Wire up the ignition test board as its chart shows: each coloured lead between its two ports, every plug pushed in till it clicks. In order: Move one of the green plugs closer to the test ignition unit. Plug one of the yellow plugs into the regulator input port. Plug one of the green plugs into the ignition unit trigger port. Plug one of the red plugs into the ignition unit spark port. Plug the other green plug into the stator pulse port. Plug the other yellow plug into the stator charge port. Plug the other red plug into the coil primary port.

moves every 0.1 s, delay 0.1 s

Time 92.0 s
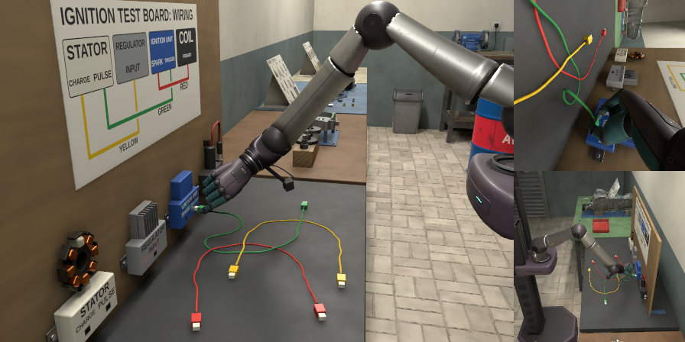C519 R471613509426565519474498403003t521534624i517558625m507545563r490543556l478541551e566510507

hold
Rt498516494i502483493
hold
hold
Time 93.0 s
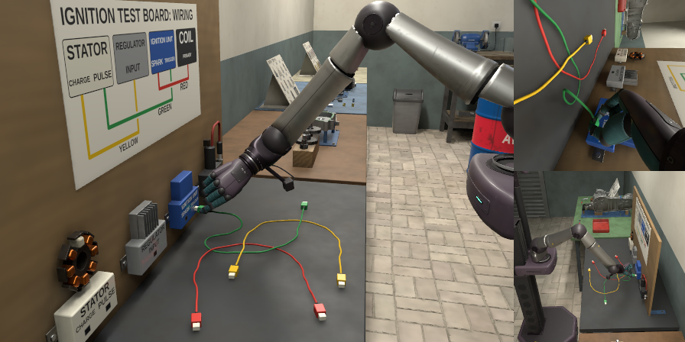C519 R471613509426565519474498403004t521533624i516559625m507545563r490543556l478541551e566509507

R507491490501498498500
R505488486501497498500
R504487485501497497500
R502490489501497498500
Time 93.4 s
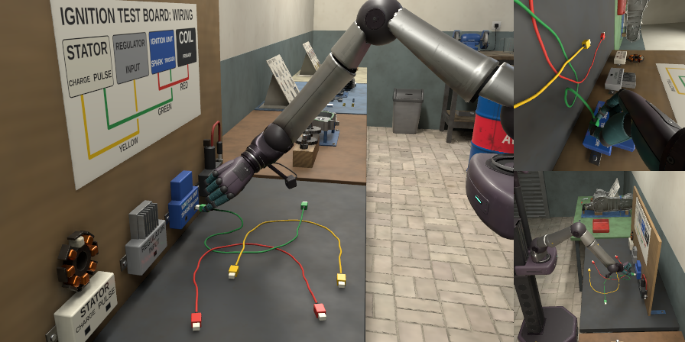C519 R473611507427566518476499403004t520533624i516559625m507545563r490543556l478541551e567506506

hold
hold
hold
R501499500
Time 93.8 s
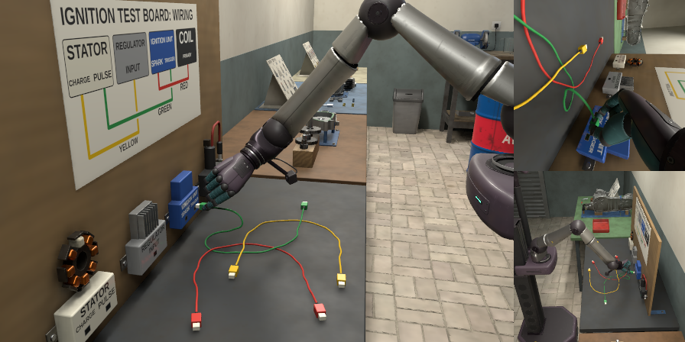C519 R473609504428567517478501402004t520533624i516559625m507545563r490543556l478541551e567504504

hold
R502499500
R506499499t499517495
R511500498
R517500496e508494506
R522501495
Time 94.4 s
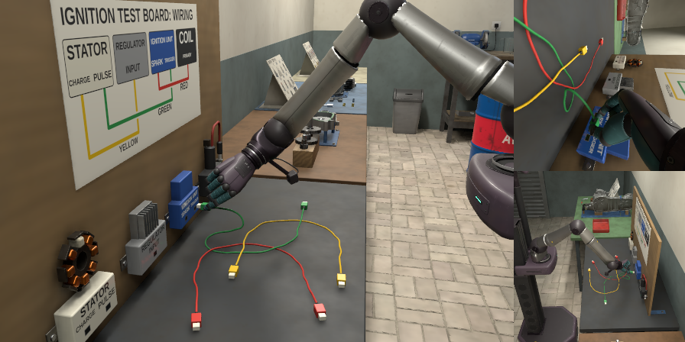C519 R474609504428567517478501402004t520532624i516559625m507545563r490543556l478541551e568503504

R528505494
R532509493
R533517493
R530523493
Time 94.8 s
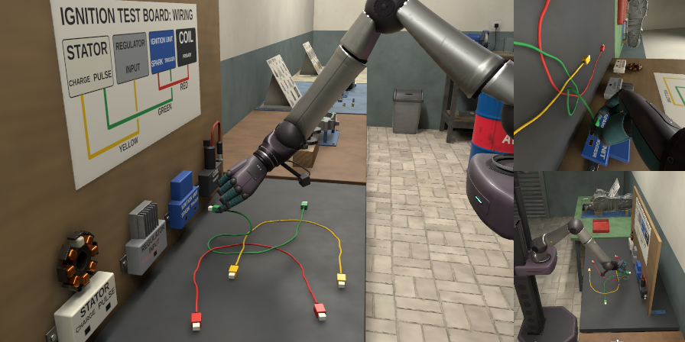C519 R482611502427567517478501402004t520532624i516559625m507545563r490543556l478541551e571501506

R523529495
R516530496
R509529498
R506526499
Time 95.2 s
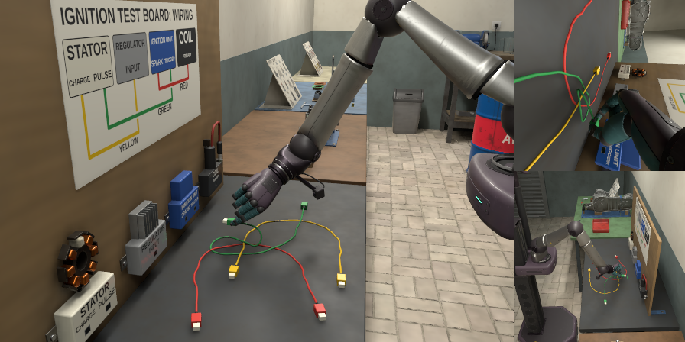C519 R490619500428567517478501402004t520532624i516559625m507545563r490543556l478541551e571504509

R503521500
R502516500t499513496i502487495
R501510499t500505499i501495499
Rt500499500i500501500
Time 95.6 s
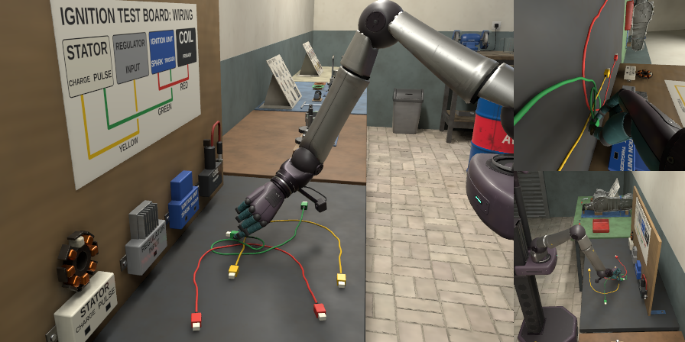C519 R491627500428567516478501402004t520532624i516559625m507545563r490543556l478541551e569509511

Rt500497500i500503500
Rt500495500i499505500
R501500500t498493500i499509500m500498503r500498504l500500503
Rt496493500i499510500m500499504l500499503
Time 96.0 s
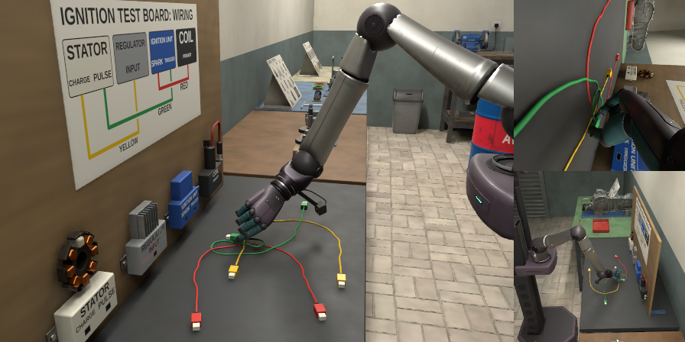C519 R491628500428567517478501402009t519529624i516561625m507545563r490543556l478541551e568510512

Ri499509500m500499508r500498507l501498506
Rt497500500l500499504
Rt499502500m500500503r500500502l500500503
R501498500m500500502r500500502l500500502
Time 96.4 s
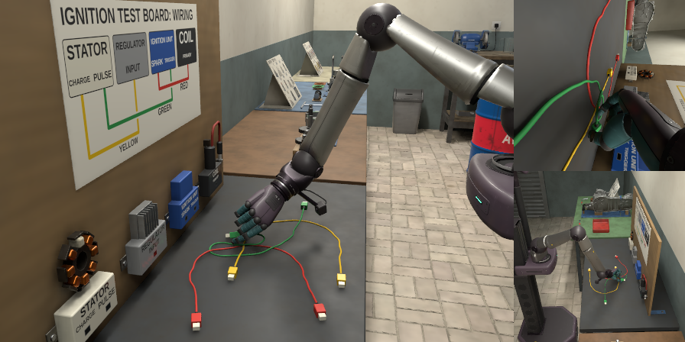C519 R491628500428567517478501402019t516523625i515571625m507543570r490541562l479540556e568510512

R501493500i500500501m500500502r500500502
R501487500i500499500
R500481500i500498500m500500502r500500502l500500501
R500477500i500497500
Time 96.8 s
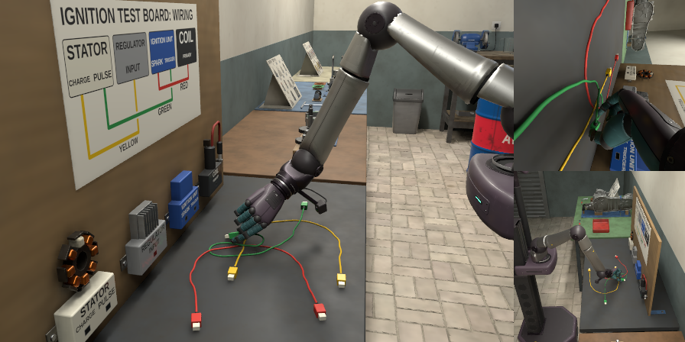C519 R491626500428567517478501402018t515525625i515572626m507543572r490541564l478540558e569509511

R501481500i500497500r500499501
hold
Rl501499501
hold
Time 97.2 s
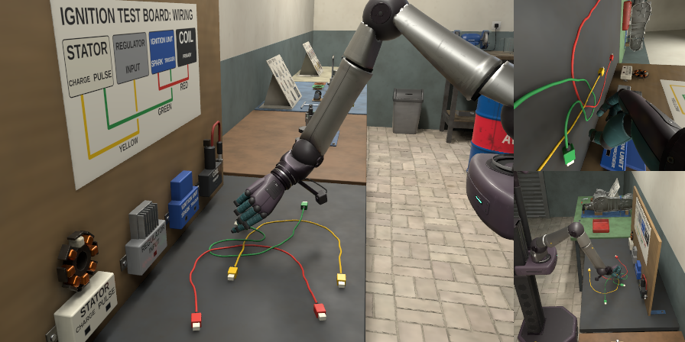C519 R491621500428567517478501402016t515525625i515569626m507543573r490540566l478540559e571505510

hold
hold
hold
hold
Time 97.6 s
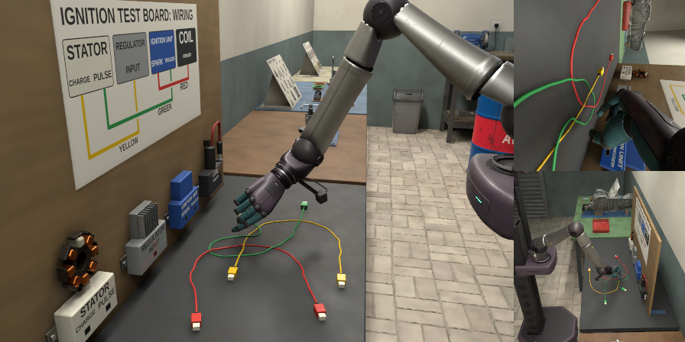C519 R491620500428567517478501402016t515525625i515569626m507543574r490540566l479539560e571504510

hold
hold
R501493499
R503488499499502500500
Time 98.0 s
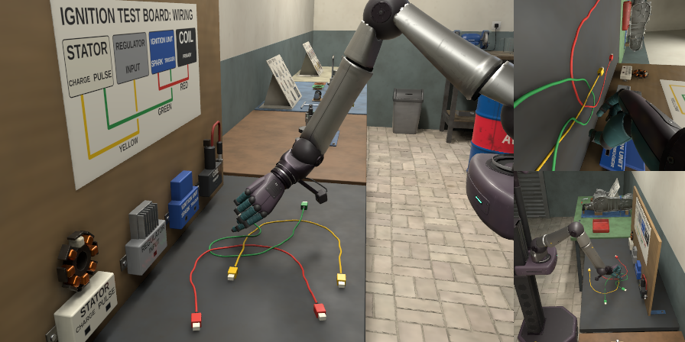C519 R491620500428567517478501402016t515525625i515569626m507543574r490540566l479539560e571504509

R507491498499504500500
R510499498499507500500
R508508499e502504507
R503512500500504500500
